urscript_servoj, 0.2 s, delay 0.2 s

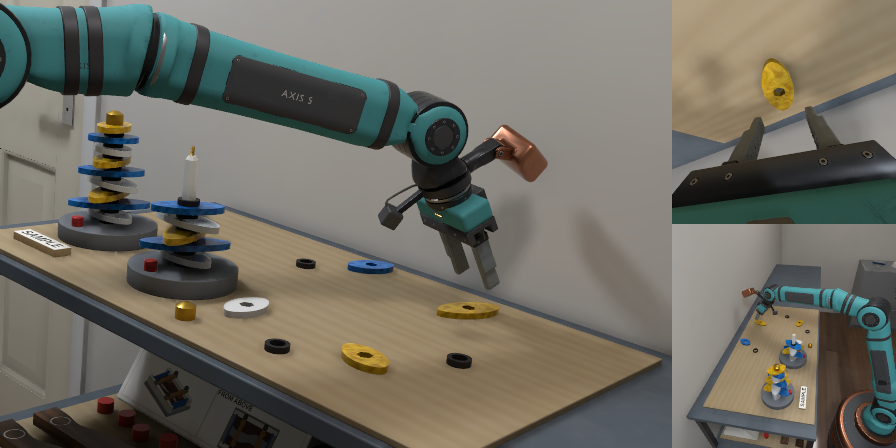R joints 9 18 82 4 50 -7, 941 -133 70, 50 -3 -87, 7 100 0, 58. Base. Camera 61 -1079 417, 55 80 -23, 84 -54 11
servoj([0.1621, 0.3155, 1.4336, 0.0659, 0.8662, -0.1229])
rq_move(121)
set_base([0.000, 0.000, 0.0000])

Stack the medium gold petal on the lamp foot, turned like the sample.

servoj([0.1578, 0.3248, 1.4743, 0.0423, 0.8156, -0.0751])
set_base([0.000, 0.000, 0.0001])
